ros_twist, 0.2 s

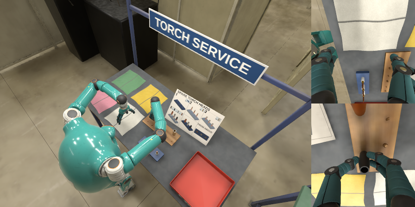R 543 -35 903, 0 0 -100, -100 1 0, 19, tips 0 -18 145, 12 16 146, -12 20 146. L 341 94 988, -2 -1 -100, 100 -10 -1, 126, tips 0 75 145, 12 -74 147, -12 -74 147. Base. Camera 6 -566 2166, 41 41 -82, 70 -71 0

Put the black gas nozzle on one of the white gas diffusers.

right_twist: {linear: {x: 0.000, y: 0.000, z: 0.000}, angular: {x: 0.00, y: 0.00, z: 0.00}}
right_gripper: {position: 0.002}
right_thumb: {thumb_x: 0.000, thumb_y: 0.012, thumb_z: -0.004}
right_index: {index_x: 0.000, index_y: -0.011, index_z: -0.003}
right_middle: {middle_x: 0.000, middle_y: -0.009, middle_z: -0.003}
left_twist: {linear: {x: 0.000, y: 0.000, z: 0.000}, angular: {x: 0.00, y: 0.00, z: 0.00}}
left_gripper: {position: 0.126}
left_thumb: {thumb_x: 0.000, thumb_y: 0.000, thumb_z: 0.000}
left_index: {index_x: 0.000, index_y: 0.000, index_z: 0.000}
left_middle: {middle_x: 0.000, middle_y: 0.000, middle_z: 0.000}
cmd_vel: {linear: {x: 0.000, y: 0.000}, angular: {z: 0.00}}
